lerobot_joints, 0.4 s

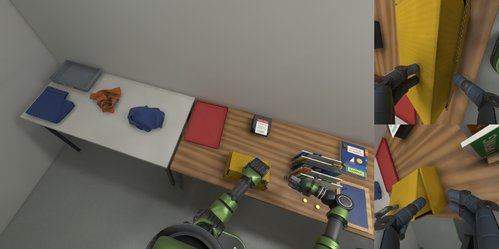R joints 22 7 73 77 -87 72, 553 -204 157, 32 52 -80, -20 -78 -59, 36, tips 0 -27 146, 12 26 146, -12 26 147. L joints -27 11 80 7 -104 28, 514 17 131, 42 0 -91, -91 0 -42, 56, tips 0 37 145, 12 -37 146, -12 -37 147. Torso joints 795. Base. Camera 142 231 1228, 46 17 -87, 33 -94 -1
{"right_j1.pos": 21.6, "right_j2.pos": 7.0, "right_j3.pos": 73.3, "right_j4.pos": 77.0, "right_j5.pos": -86.7, "right_j6.pos": 72.0, "right_grip.pos": 29, "right_thumb_x.pos": 0.0, "right_thumb_y.pos": -27.3, "right_thumb_z.pos": 145.7, "right_index_x.pos": 11.5, "right_index_y.pos": 26.1, "right_index_z.pos": 146.5, "right_middle_x.pos": -11.5, "right_middle_y.pos": 26.1, "right_middle_z.pos": 146.8, "left_j1.pos": -26.8, "left_j2.pos": 10.8, "left_j3.pos": 80.2, "left_j4.pos": 7.1, "left_j5.pos": -104.5, "left_j6.pos": 27.8, "left_grip.pos": 45, "left_thumb_x.pos": 0.0, "left_thumb_y.pos": 36.7, "left_thumb_z.pos": 145.4, "left_index_x.pos": 11.5, "left_index_y.pos": -36.7, "left_index_z.pos": 146.3, "left_middle_x.pos": -11.5, "left_middle_y.pos": -36.9, "left_middle_z.pos": 146.7, "t1.pos": 794.9, "forward.pos": 0.0, "left.pos": 0.0, "turn_left.pos": 0.0}

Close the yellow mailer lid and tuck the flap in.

{"right_j1.pos": 18.2, "right_j2.pos": 10.7, "right_j3.pos": 75.0, "right_j4.pos": 78.0, "right_j5.pos": -87.4, "right_j6.pos": 85.8, "right_grip.pos": 29, "right_thumb_x.pos": 0.0, "right_thumb_y.pos": -26.7, "right_thumb_z.pos": 145.6, "right_index_x.pos": 11.5, "right_index_y.pos": 26.2, "right_index_z.pos": 146.4, "right_middle_x.pos": -11.5, "right_middle_y.pos": 25.6, "right_middle_z.pos": 146.7, "left_j1.pos": -26.8, "left_j2.pos": 11.0, "left_j3.pos": 77.8, "left_j4.pos": 8.2, "left_j5.pos": -104.6, "left_j6.pos": 27.9, "left_grip.pos": 51, "left_thumb_x.pos": 0.0, "left_thumb_y.pos": 39.7, "left_thumb_z.pos": 145.4, "left_index_x.pos": 11.5, "left_index_y.pos": -40.7, "left_index_z.pos": 146.3, "left_middle_x.pos": -11.5, "left_middle_y.pos": -40.9, "left_middle_z.pos": 146.7, "t1.pos": 794.8, "forward.pos": -0.1, "left.pos": 0.0, "turn_left.pos": 0.0}
